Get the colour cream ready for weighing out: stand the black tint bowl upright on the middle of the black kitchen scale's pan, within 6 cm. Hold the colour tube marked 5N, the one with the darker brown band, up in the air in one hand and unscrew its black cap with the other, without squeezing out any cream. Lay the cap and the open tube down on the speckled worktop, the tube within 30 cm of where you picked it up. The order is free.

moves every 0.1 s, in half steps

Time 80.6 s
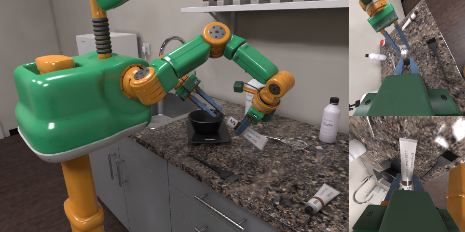C522 R549590443477578558445538426033e525519433 L531578448572564473431561462016e465574495

R496528497472490486500 L440546546516506532500
R498528498472490486500 L440548546516506534500e496486530
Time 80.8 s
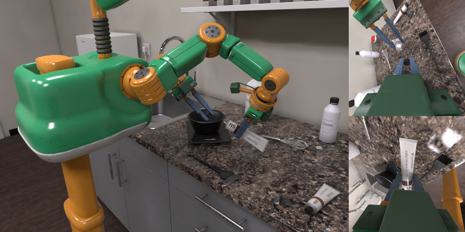C522 R549593443479585549449533421033e523519438 L525583453564573475424555467016e464574498

R499528496474490487500 L440548546516506536500e497478538
R499528494474490485500 L440548546518506536500e495478538
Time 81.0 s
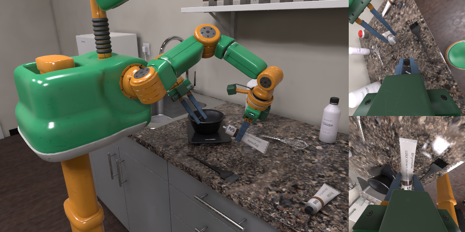C522 R549597442481590539454527416033e520520442 L519588458554582478417547471016e463572502

R499526494472490485500 L438546545518508536500e493476537
R497526493472490486500 L438544545516508534500e492472541
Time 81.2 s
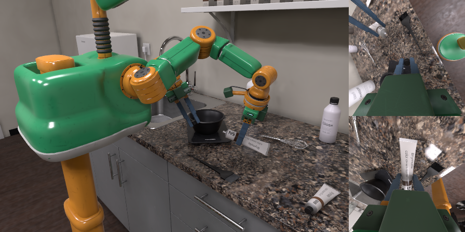C522 R550600442486594529458521412033e517521446 L513593462542589482410538476016e462570506

R497526493474490487500e472512529 L438544547516506534500e490470541
R499526496474490487500e472514527 L440544548516506534500e491468537
